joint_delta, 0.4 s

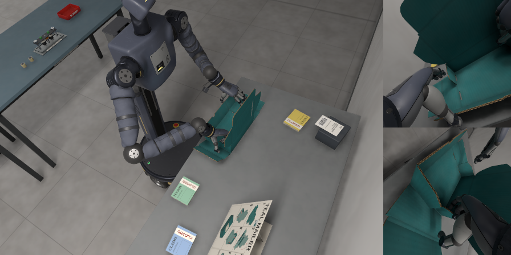R joints 41 43 -65 110 37 -56 -28, 519 -131 49, 49 -27 -82, 20 96 -20, 41, tips 15 8 117, 15 85 118, 6 43 74, -10 40 66, -22 39 60. L joints 5 23 -36 129 -11 -84 44, 445 126 77, 19 1 -98, -98 -5 -19, 96, tips 16 18 120, 21 -111 122, 4 -111 122, -12 -111 119, -28 -109 99. Torso joints 748. Base. Camera 837 -761 1255, -36 45 -82, 86 51 -10

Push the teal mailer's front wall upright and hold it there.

R497494491482496499495501t500500500m499503507r500500500l500500500 L545478513449544485478500t500500500i500499500m500500500r500500500l500500500 T499 B500500500
